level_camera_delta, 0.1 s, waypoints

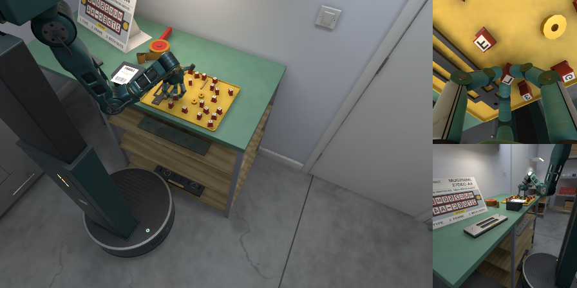R -144 901 887, 0 100 0, -1 0 -100, 16, tips 0 -13 151, 15 9 153, -16 9 153. Base. Camera 1836, 4 82 56, 100 -5 0

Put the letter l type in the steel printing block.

R500500500500500500485t500500501i495497498m505497498 B500500500
